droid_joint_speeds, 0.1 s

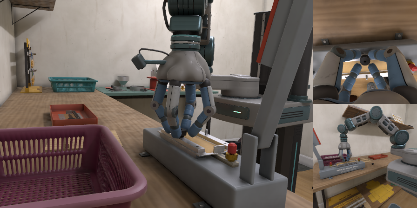R joints 32 -77 40 77 0 63 -167, 533 243 100, 0 0 -100, -85 -52 0, 32, tips 0 -25 158, 25 0 157, 0 25 158, -25 0 157. Torso joints 533. Camera 871 664 230, -54 -83 -15, -84 54 3

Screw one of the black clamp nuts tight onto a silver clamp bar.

[0.00, 0.00, 0.00, 0.00, 0.00, 0.00, 0.00, 0.85, 0.000, 0.044, 0.000, -0.035, 0.000, 0.014, 0.000, -0.059, 0.000, 0.035, 0.000, 0.010, 0.000]
